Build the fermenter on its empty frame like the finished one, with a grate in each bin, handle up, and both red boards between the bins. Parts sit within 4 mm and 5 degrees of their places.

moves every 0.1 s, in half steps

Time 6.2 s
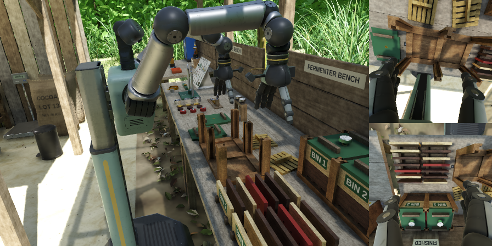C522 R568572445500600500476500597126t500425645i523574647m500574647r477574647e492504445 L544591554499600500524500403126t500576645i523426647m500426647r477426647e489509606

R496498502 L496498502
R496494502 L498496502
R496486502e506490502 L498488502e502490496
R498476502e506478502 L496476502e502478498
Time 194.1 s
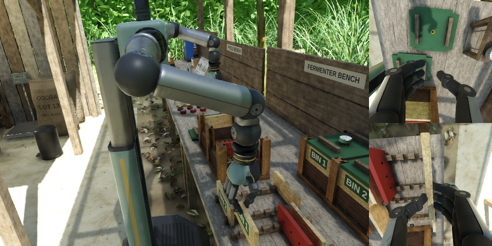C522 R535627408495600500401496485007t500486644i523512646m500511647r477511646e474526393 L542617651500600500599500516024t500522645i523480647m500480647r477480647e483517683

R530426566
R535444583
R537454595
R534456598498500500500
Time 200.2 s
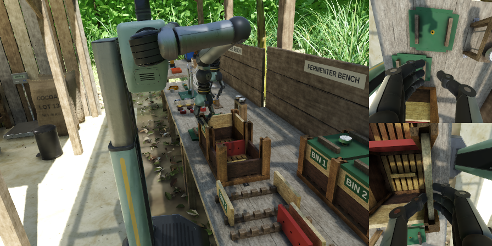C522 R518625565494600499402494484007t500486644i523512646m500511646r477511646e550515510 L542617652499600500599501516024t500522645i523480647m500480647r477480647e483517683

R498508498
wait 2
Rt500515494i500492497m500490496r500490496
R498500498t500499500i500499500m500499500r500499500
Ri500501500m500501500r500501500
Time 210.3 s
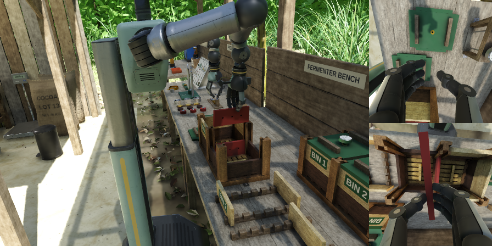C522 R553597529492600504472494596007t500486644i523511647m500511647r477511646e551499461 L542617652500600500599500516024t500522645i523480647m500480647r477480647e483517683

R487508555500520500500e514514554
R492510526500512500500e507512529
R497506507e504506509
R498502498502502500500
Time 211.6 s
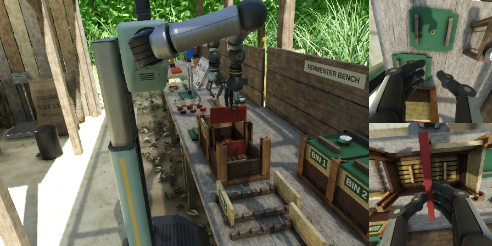C522 R552599540493600505486494599007t500485644i523511647m500511647r477511646e553502469 L542617651499600500599501516024t500522645i523480647m500480647r477480647e483517683

R497498494
hold
hold
hold
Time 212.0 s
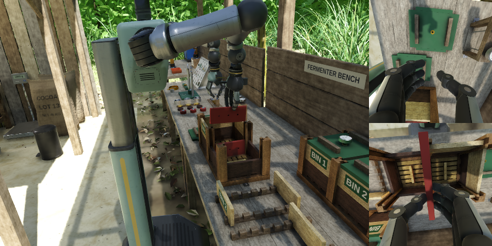C522 R552599540493600505486494599007t500485644i523511647m500511647r477511646e553502468 L542617651499600500599501516024t500522645i523480647m500480647r477480647e483517683

R502502502502500502500
R507504503
R506508501502500502500
R500512500
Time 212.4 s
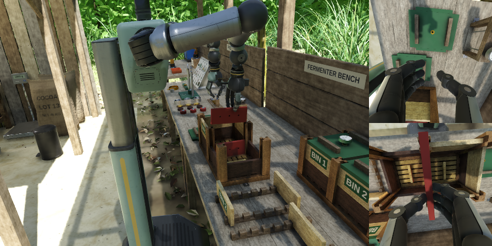C522 R553601541491599506486493599007t500485644i523511647m500511647r477511646e553503468 L542617651499600500599501516024t500522645i523480647m500480647r477480647e483517683

R497514496
R497516496
R504522499
R506524501
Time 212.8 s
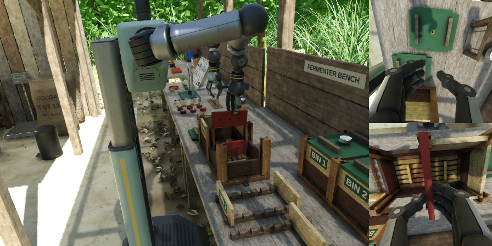C522 R553605541491599506486493599007t500485644i523511647m500511647r477511646e554506469 L542617651499600500599500516024t500522645i523480647m500480647r477480647e483517683

R502524498501500496500t500529484m500482491
R493524497503500491500
R491530495502500489500
R491538495502500489500
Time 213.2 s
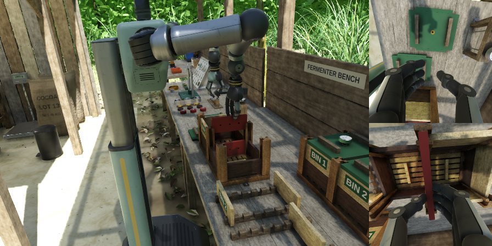C522 R553612541497600507485493599007t500485644i523510646m500511647r477511646e554510469 L542617651500600500599500516024t500522645i523480647m500480647r477480647e483517683

R493550497e504528511
R493558497e504532513
R495548497
R496534499
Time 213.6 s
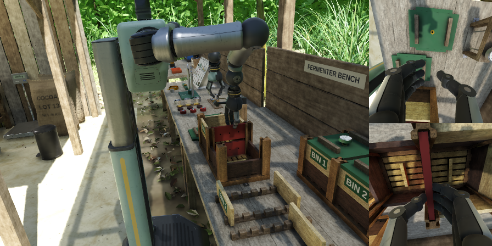C522 R552623541498600507485493599007t500485644i523511646m500511647r477511646e555516471 L542617652499600500599501516024t500522645i523480647m500480647r477480647e483517683

R498522498
R497516496
hold
R498500498
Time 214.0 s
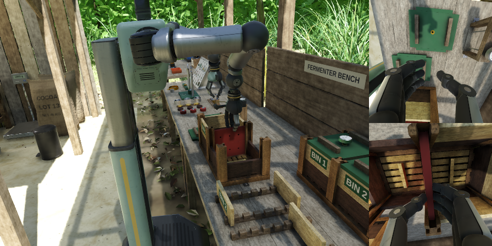C522 R552626541499600507485493599007t500485644i523511646m500511647r477511646e555519471 L542617651500600500599500516024t500522645i523480647m500480647r477480647e483517683

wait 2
Rt500522489i500486494m500486494r500487495
Rt500508497i500495498m500495498r500496498
Rt500499500i500501500m500501500r500501500
hold
Rt500499500i500501500m500501500r500501500
R498496498
R498480498t500498500i500503500m500503500r500503500
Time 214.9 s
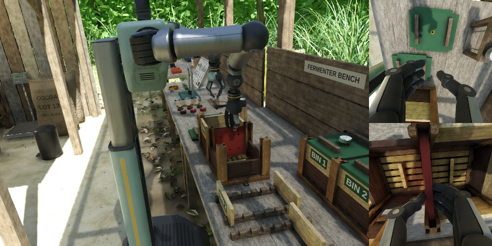C522 R552626541498600507485493599012t500483645i523513647m500513647r477513647e555519471 L542617651499600500599501516024t500522645i523480647m500480647r477480647e483517683

R499462496t500495500i500507500m500507500r500506500
R500444488t500494500i500506500m500506500r500505500
R504434475500496500500t500497500
R510448452500486500500t500500501i500501500m500501500
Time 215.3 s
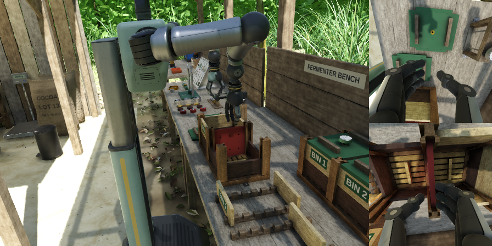C522 R553614537499600508483492598023t500478645i523519647m500519647r477518647e554512467 L542617652499600500599501516024t500522645i523480647m500480647r477480647e483517683

R514468430500474500500t500501500e483466438
R519486413500466500500e478472431
R523496402500464500500
R525498398500464500500
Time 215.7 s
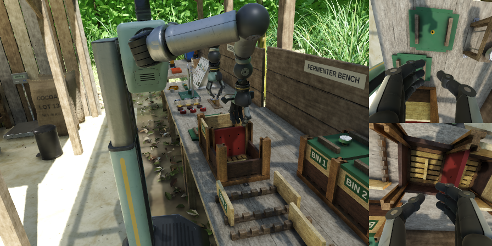C522 R557611518497600507459492591022t500479645i523519647m500519647r477518647e549506451 L542617651499600500599501516024t500522645i523480647m500480647r477480647e483517683

R523498398500464500500
R523500398500464500500
R523500398498464500500e462488436
R524498396498464498500e461488442
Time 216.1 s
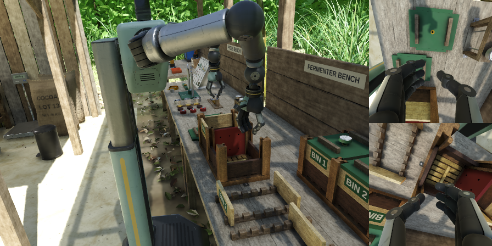C522 R563611496496600506436493576022t500479645i523519647m500519647r477518647e541505434 L542617651499600500599501516024t500522645i523480647m500480647r477480647e483517683

R523500398500464498500
R523506400500464500500e462518446
R523510400500464500500e463522452
R523516400498464500500e469518461
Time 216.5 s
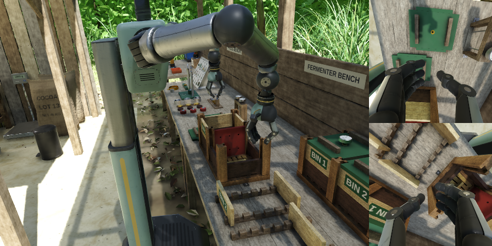C522 R567613477495600505420493560022t500479645i523519647m500519647r477518647e531507422 L542617651499600500599501516024t500522645i523480647m500480647r477480647e483517683

R523520400498464498500e472526466
R521526403500466498500e472526468
R521532403500466500500e477530474
R521536403498464500500e482532479
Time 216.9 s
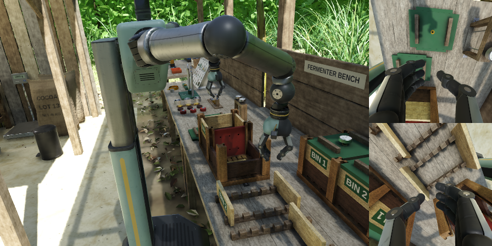C522 R573619453494600503406493534022t500479645i523519647m500519647r477518647e525512414 L542617651500600500599500516024t500522645i523480647m500480647r477480647e483517683

R522540405498466498500
R522540407500466498500e490526488
R522540407500466498500e495528493
R520540407500466498500e500528500
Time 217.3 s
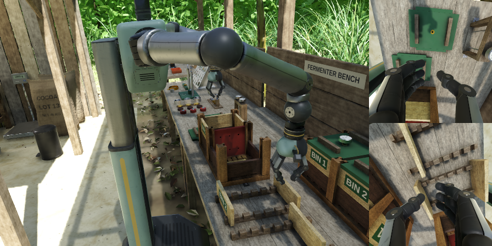C522 R578629432494600501401494509022t500479645i523519647m500519647r477518647e522518411 L542617651499600500599500516024t500522645i523480647m500480647r477480647e483517683

R520540409498466498500e507530503
R520540417498470498500
R516540428500474498500
R512530453500482498500e512528510
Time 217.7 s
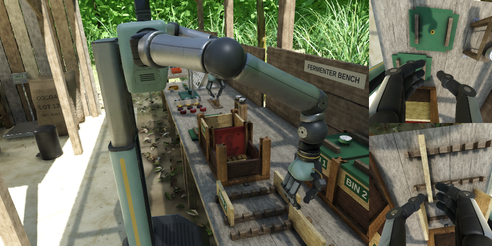C522 R582638415494600500401494488022t500479645i523519647m500519647r477518647e524524413 L542617651499600500599501516024t500522645i523480647m500480647r477480647e483517683

R504522477498490498500
R499512492
R500504498500498500500
hold
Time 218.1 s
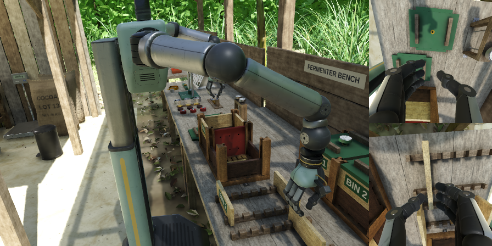C522 R583640413494600499401494485022t500479645i523519647m500519647r477518647e524527414 L542617651500600500599500516024t500522645i523480647m500480647r477480647e483517683

hold
hold
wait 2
R496498503
hold
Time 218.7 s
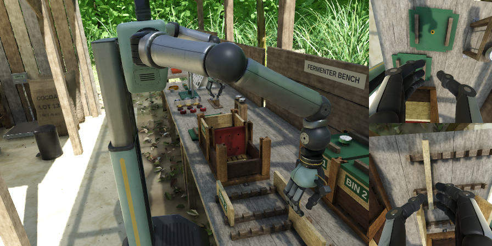C522 R582640413494600499401494485022t500479645i523519647m500519647r477518647e525527414 L542617651499600500599501516024t500522645i523480647m500480647r477480647e483517683

hold
hold
R498508500
R498520500502500498500
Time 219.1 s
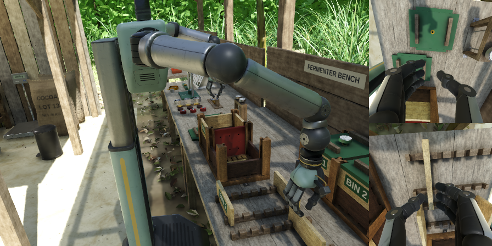C522 R582642413494600499401494485022t500479645i523519647m500519647r477518647e525528414 L542617651499600500599500516024t500522645i523480647m500480647r477480647e483517683

R498526500
R500524500
R498520500
R498518500t500502500i500497500m500497500r500498500
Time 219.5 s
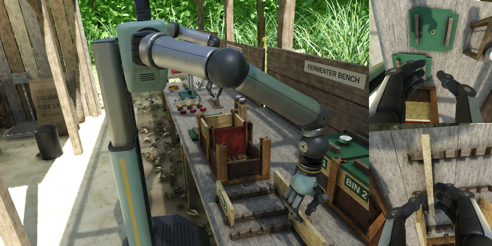C522 R583647413495600500401495485022t500479645i523519647m500519647r477518647e526531415 L542617651499600500599501516024t500522645i523480647m500480647r477480647e483517683

R498512500t500505500i500494500m500494500r500495500
hold
R498500500t500505500i500494500m500494500r500495500
Rt500505500i500494500m500494500r500495500
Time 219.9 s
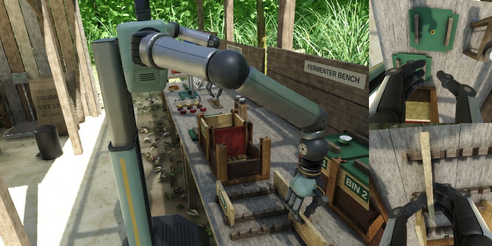C522 R583649413495600500401495485012t500484645i523513647m500513647r477513647e526532416 L542617651499600500599500516024t500522645i523480647m500480647r477480647e483517683

Rt500501500i500497500m500494500r500495500
Ri500498499m500498499r500499500
Rt500513494i500493496m500493496r500495497
Rt500525487i500487494m500488494r500489495
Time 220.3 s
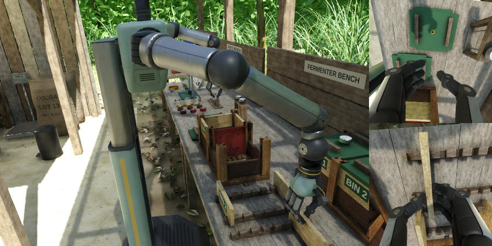C522 R583649413495600500401495485009t500484645i523511647m500511647r477511646e526532416 L542617651499600500599500516024t500522645i523480647m500480647r477480647e483517683

Rt500533481i500483492m500483492r500485493
Rt500531482r500485493
hold
hold
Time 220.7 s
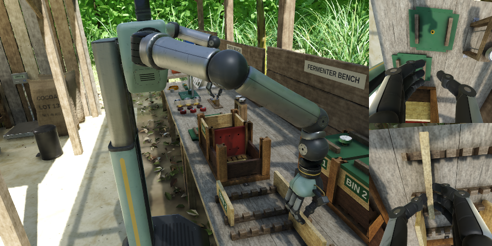C522 R583649413495600500401495485007t500486644i523511646m500511647r477511646e526532416 L542617651499600500599501516024t500522645i523480647m500480647r477480647e483517683

R498476500m500483492
R498452500
R498426500
R496406503
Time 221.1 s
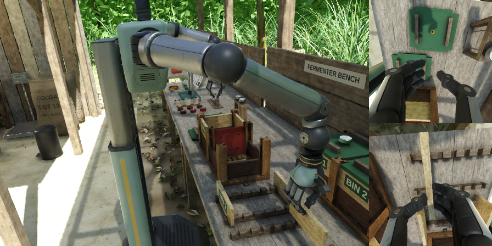C522 R583637413495600500401495485007t500486644i523511646m500511647r477511646e523527413 L542617651499600500599501516024t500522645i523480647m500480647r477480647e483517683

R496396521
R494402544
R492420570498500500500
R490438591
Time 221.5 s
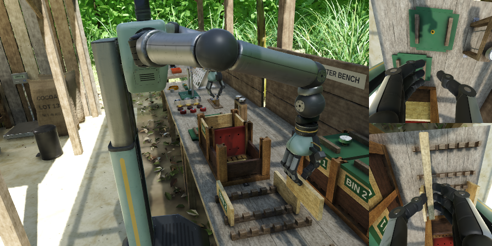C522 R581618425496600499401496485007t500486644i523511646m500511647r477511646e519519409 L542617651499600500599500516024t500522645i523480647m500480647r477480647e483517683

R488448602e519476517
R490450603498500500500e529466525
R487452600e534462533
R488452602498500500500e537458538
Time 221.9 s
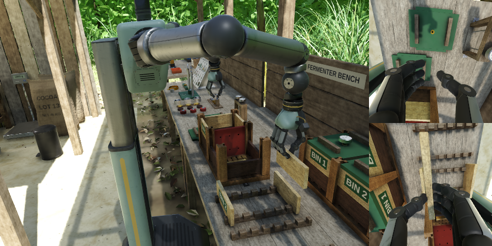C522 R580608447496600498401495485007t500486644i523511646m500511647r477511646e523512413 L542617651499600500599501516024t500522645i523480647m500480647r477480647e483517683

R488454602e538458542
R488456604498502500500e542452552
R486464606e545458559
R487470608498500500500e546468563
